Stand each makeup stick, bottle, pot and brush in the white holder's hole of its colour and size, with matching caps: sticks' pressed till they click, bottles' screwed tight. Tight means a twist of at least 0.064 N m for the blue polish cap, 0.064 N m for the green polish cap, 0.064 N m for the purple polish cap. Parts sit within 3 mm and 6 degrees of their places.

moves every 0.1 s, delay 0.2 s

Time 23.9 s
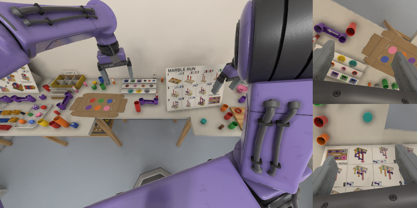C552 R583593349500600500404500471094e535511285 L459579351500600500404500471094e440518269 E483552

hold
E509498
E533494
E567487
E602481
E628476
E639473
E633474
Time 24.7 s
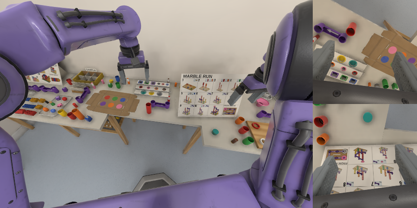C550 R604594329500600500400500491094e544512277 L484580356500600500400500492094e448519280 E495550

E612478
E577485
hold
hold
hold
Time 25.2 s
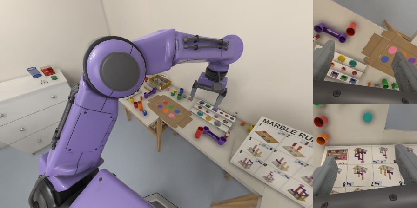C543 R639595249500600500414500552094e560513242 L558582342500600500415500552094e484520301 E531543

hold
hold
hold
L498501501500500500460
L491509508500501500460
L481518517500501500464
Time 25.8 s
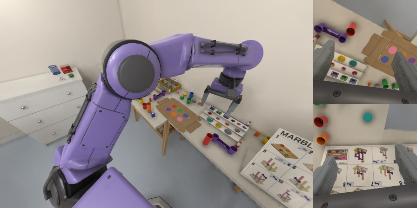C542 R639596240500600500418500557094e560514238 L564582338500600500418500557094e489521302 E535542

L470529527500502500500
L462536534500502500500
L457540538500503500500
L455542539
L454542539500503500500
